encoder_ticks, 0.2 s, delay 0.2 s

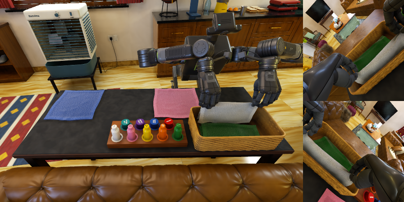R joints 138 36 -83 89 -99 84 -135, 665 -138 133, 0 0 -100, 99 17 0, 0, tips 15 44 122, 21 60 126, 4 59 125, -13 54 122, -28 56 109. L joints 140 25 -85 84 81 -83 51, 666 59 134, 0 0 -100, -98 17 0, 0, tips 16 -44 122, 24 -58 125, 5 -56 123, -13 -53 122, -28 -55 110. Torso joints 35. Base. Camera 1173 -376 572, -77 -1 -64, 1 100 -2
3618,2453,1106,3059,923,2999,506,0,15,44,122,21,60,126,4,59,125,-13,54,122,-28,56,109,3635,2328,1081,3004,2971,1103,2626,0,16,-44,122,24,-58,125,5,-56,123,-13,-53,122,-28,-55,110,35,0,0,2048

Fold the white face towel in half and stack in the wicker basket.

3589,2451,1096,3048,882,2946,497,0,19,70,108,20,40,117,4,50,121,-13,55,122,-28,56,109,3609,2324,1067,2996,2921,1149,2619,0,19,-69,108,20,-40,117,5,-50,121,-13,-53,122,-28,-55,110,35,0,0,2048
